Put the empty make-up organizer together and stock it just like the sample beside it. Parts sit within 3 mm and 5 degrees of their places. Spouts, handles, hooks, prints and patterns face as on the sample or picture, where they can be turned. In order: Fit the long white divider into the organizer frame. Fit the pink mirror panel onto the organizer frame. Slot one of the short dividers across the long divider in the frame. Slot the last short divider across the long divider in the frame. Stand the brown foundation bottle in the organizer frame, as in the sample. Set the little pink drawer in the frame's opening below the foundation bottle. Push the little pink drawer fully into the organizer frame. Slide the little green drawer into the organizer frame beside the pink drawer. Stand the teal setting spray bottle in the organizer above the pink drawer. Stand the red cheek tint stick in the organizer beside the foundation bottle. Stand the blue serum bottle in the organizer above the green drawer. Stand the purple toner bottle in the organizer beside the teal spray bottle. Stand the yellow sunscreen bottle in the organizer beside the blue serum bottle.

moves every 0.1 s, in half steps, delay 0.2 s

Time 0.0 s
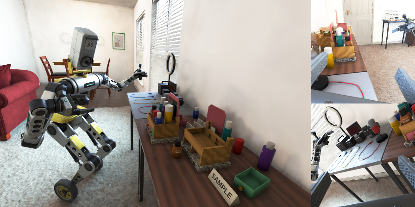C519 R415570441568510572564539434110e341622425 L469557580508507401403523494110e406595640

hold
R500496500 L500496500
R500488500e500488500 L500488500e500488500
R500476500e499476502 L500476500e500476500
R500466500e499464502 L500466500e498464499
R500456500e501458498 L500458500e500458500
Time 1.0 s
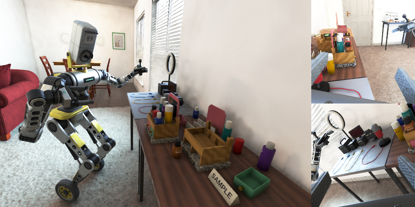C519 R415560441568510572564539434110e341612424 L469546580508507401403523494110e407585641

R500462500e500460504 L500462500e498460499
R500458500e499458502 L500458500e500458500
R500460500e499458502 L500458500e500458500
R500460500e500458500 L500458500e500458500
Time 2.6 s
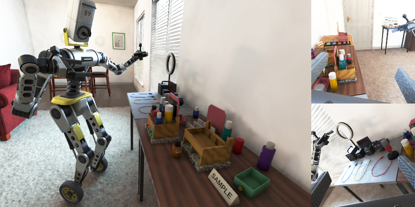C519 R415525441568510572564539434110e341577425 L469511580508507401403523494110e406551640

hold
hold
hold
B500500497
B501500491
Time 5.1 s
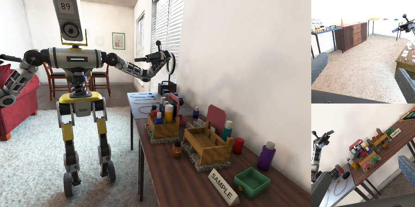C519 R341525418599510497493539408110e280577463 L480511470431507428431523569110e484550558

R500500500 L499498502 B505500457
L501500503 B504500466
B503500475
L501500503 B501500484
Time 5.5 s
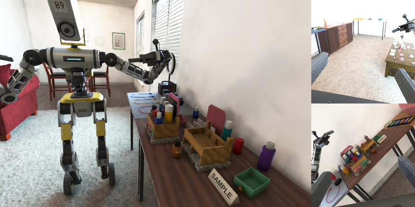C519 R327525422598510482479539410110e273577475 L472511451420507440442523579110e490550537

R502500501 B501500494
B505500504
B513500514
B523500523
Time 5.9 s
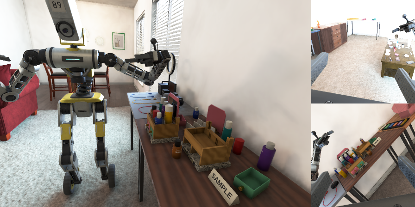C519 R322525423597510476474539412110e272577479 L469511445417507444447523581110e491550529

R502500496 L503502499 B532501533
B540501542
R504500497 B548502549
B555503556
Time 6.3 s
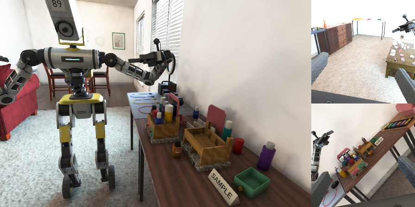C519 R330525412598510483480539410110e276577465 L476511444421507439441523578110e492550529

B561504562
B565504567
L502500501 B567504570
B569505573
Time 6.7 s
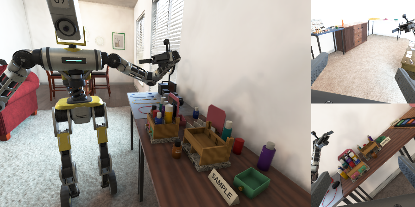C519 R356525385599510499495539408110e293576429 L494511441432507427429523567110e496550528

B570505573
B570505572
B568504570
B565504567
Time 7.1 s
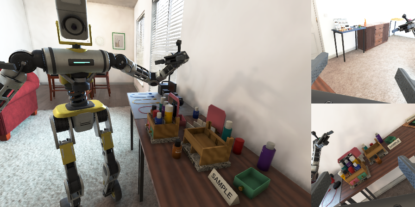C519 R394525358597510520515539409110e324576387 L517511442449507414417523551110e501550527

B560504563
B554503557
B547502550
B540501541
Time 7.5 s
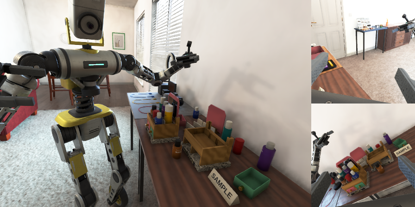C519 R430525342592510537531539413110e360576355 L536511446466507406409522535110e505550527

L498498499 B532501533
B523501524
B513500514
R495500502 L498500499
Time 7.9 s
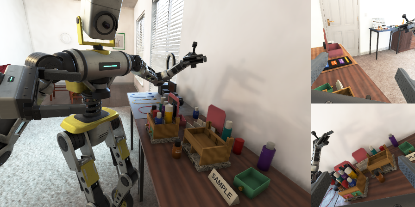C519 R462525333586510551543539419110e386576338 L552511452480507402405522521110e508550528

hold
hold
hold
L500500500
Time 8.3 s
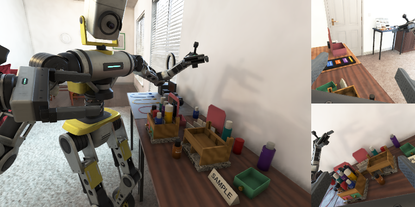C519 R467525333584510553545539420110e391577336 L554511453482507402404523519110e509550528

hold
hold
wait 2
L501502498
L504504493504500502500
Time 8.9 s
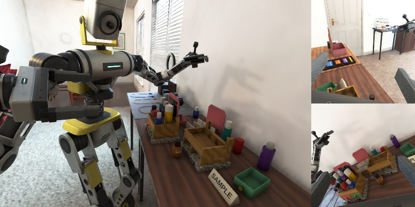C519 R467525333584510553545539420110e391577336 L554511453482507402404523519110e509550528

L507508486505500503500
L511512479508498506500e511492497
L515518471510498507500e514494494
L516524468512498506500e516488495
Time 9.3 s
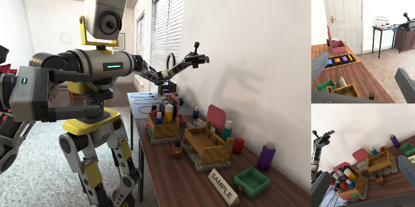C519 R467525333584510553545539420110e391577336 L555513451482509402404520519110e509549528

L518528464516496508500e518482496
L521534464518494509500e517478497
L524540463520494510500e520476497
L524546465522492509500e520474497
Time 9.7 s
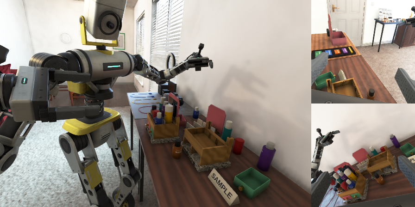C519 R467525333584510553545539420110e391577336 L558518444484518403403513519110e513546527

L527550469525490508500
L529554474527488509500
L531560482527486509500e513466500
L532564490528482507500e509464505
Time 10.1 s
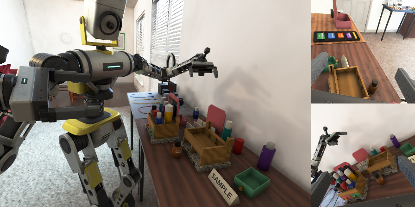C519 R467525333584510553545539420110e391577336 L564528437487534407401503514110e517541526

L534566499529480506500e506464505
L535566511529480504500e504466506
L536566521528480503500e500462509
L535566529528478503500e497466510
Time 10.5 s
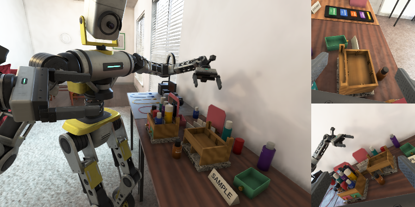C519 R467525333584510553545539420110e391577336 L570540435495549413400496503110e519534527

L535564538526478502500e495472509
L533560546523478503500e492474512
L530556551521478502500e489478512
L526552551520480501500e490484511
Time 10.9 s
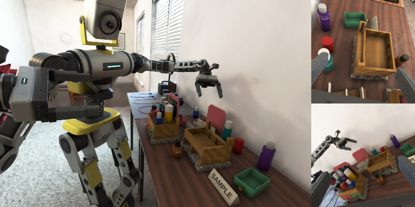C519 R467525333584510553545539420110e391577336 L578556442508567427401495485110e519527528

L521546551518482500500e492482512
L519540550515482501500e488484510
L517534547513484500500e491490509
L510532541511486501500e494492508
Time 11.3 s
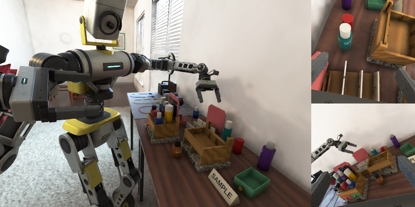C519 R467525333584510553545539420110e391577336 L583565452516576437404497472110e517523530

L508524533509490500500e492492507
L507516526507492499500
L504512518
L502506510502498501500
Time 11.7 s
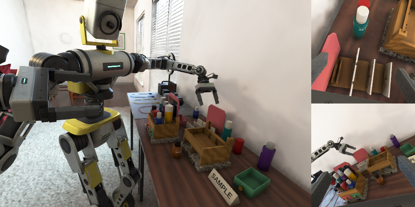C519 R467525333584510553545539420110e391577336 L586572461522581445408499462110e515521532

hold
hold
L499500497
hold
L500504500
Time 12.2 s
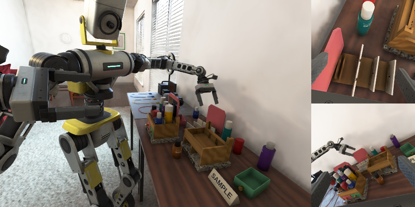C519 R467525333584510553545539420110e391577336 L587573463523582447409500459110e514520532

L500514500
L500530500500500500460
L500550500501500498460
L498566499501500498460
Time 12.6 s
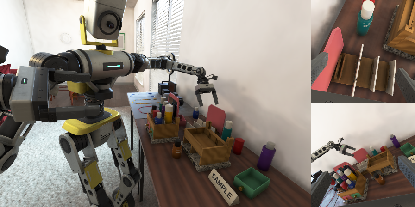C519 R467525333584510553545539420110e391577336 L586574463523582447409500460110e515521532

L498572499500500500462
L500562500
L500542500
L500522500
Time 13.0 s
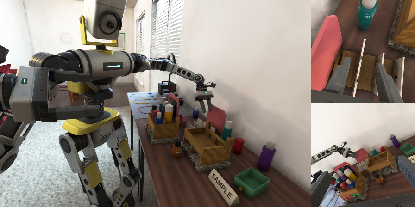C519 R467525333584510553545539420110e391577336 L586587463523582448408500460032e516523531

L500510500
hold
L500500500
hold
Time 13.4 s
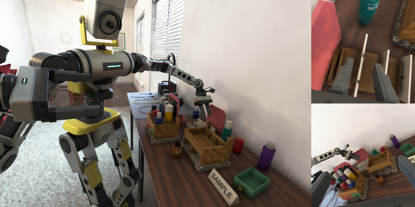C519 R467525333584510553545539420110e391577336 L586593463523582447409500460032e517525530

L500506500500498500494
L502520496
L502538492
L502554492
L502558496
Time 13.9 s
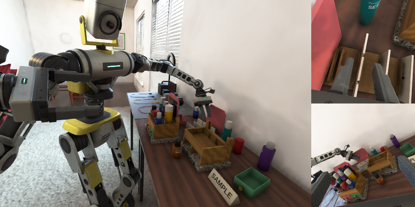C519 R467525333584510553545539420110e391577336 L586595463524582448409500459032e517526530

L501546498
L500530500
hold
hold
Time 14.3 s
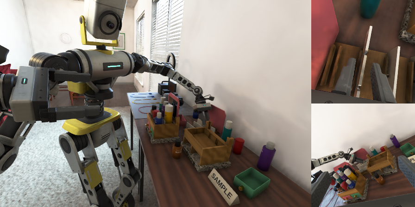C519 R467525333584510553545539420110e391577336 L587606462524582448409500459026e519531527

L500500500
L500500500500500500474
hold
hold
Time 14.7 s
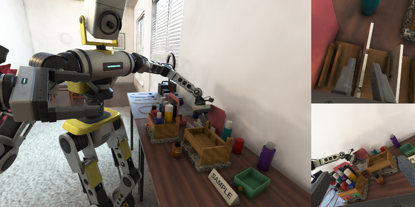C519 R467525333584510553545539420110e391577336 L587608462524582448409500459026e520532527

hold
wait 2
L500488500
L500474500
L500454500
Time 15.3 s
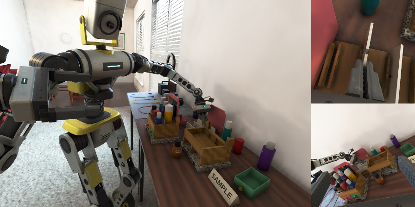C519 R467525333584510553545539420110e391577336 L587608461524582448409500459003e520532527

L499440497
L498420490
L492406480500502500500
L482406460500504500500
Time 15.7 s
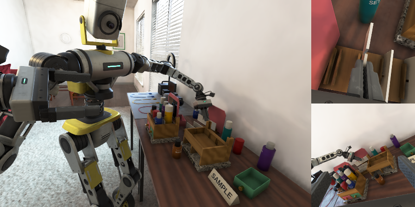C519 R467525333584510553545539420110e391577336 L587599461524582448409500459003e518528529

L475416435500506500500
L469430419500508500500
L466444408500508500500
L462460402500508500500
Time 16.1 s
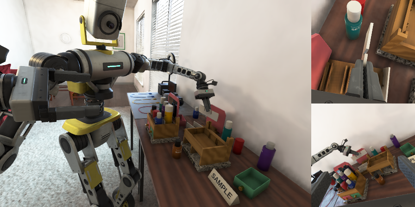C519 R467525333584510553545539420110e391577336 L583580453523582447408500461003e518524530

L462470398498506499500
L461482397497506501500e542524448
L459492396499508502500e544524440
L459508396500508500500
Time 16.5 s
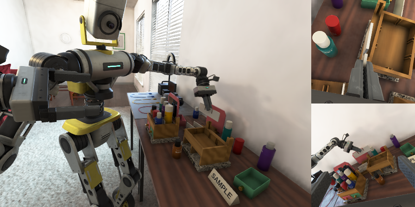C519 R467525333584510553545539420110e391577336 L576571433520582446406501466003e525529522

L461524399500508500500
L467542416498506499500
L476554436498506499500
L487552464
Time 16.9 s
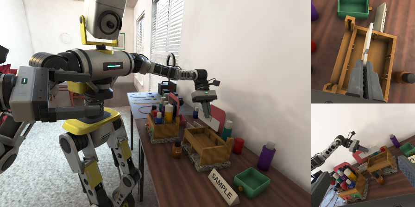C519 R467525333584510553545539420110e391576336 L566573408516582445404500472003e534535508

L494536486500502500500
L498518499
hold
hold
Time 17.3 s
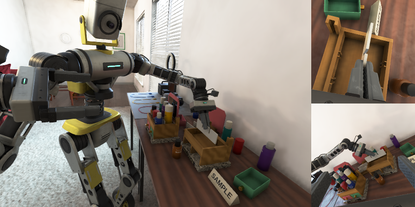C519 R467525333584510553545539420110e391576336 L564582401515582444403500474003e536541501

hold
L500502500
L500506500
L500508500
L500510500500502500500
L500510500
